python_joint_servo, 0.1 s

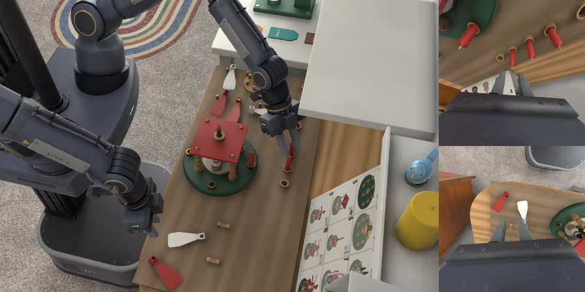R joints 24 12 12 120 -32 39 -4, 388 -308 170, 15 0 -99, -23 97 -3, 26. L joints -6 59 11 74 -29 30 -11, 650 18 114, 36 -30 -88, 64 76 0, 28. Torso joints 451. Base. Camera 672 -711 1106, -17 56 -81, 97 25 -3
right.servo_j([0.423, 0.212, 0.212, 2.100, -0.567, 0.683, -0.068])
right.gripper.move(0.026)
left.servo_j([-0.104, 1.023, 0.196, 1.289, -0.515, 0.521, -0.183])
left.gripper.move(0.028)
torso.move(0.451)
base.move(0.000, 0.000, 0.000)

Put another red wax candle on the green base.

right.servo_j([0.460, 0.205, 0.155, 2.116, -0.544, 0.644, 0.041])
